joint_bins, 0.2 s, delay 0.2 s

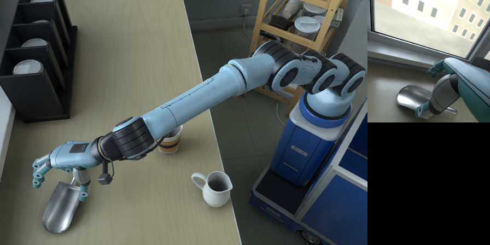R joints -71 59 -12 48 138 -39 -107, 658 960 93, 14 41 -90, 87 38 31, 97, tips 18 -1 148, 28 113 149, 7 113 149, -12 48 79, -26 47 71. Camera 183 1082 873, 36 -49 -79, -80 -60 1

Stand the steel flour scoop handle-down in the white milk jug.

128 130 130 128 129 130 128 215 128 128 128 128 128 128 128 128 128 128 128 128 128 128 128
